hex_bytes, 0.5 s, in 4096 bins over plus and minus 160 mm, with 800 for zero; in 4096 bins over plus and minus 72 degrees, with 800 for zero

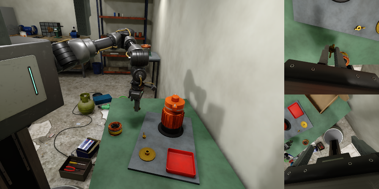R -119 19 217, 0 100 0, -39 0 -92, 110. L -10 462 736, -1 100 0, -21 0 -98, 17. Base. Camera 1372, 2 45 89, 100 -4 0

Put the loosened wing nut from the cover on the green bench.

8008008008008008000007DA791C83800800800FFF800800800
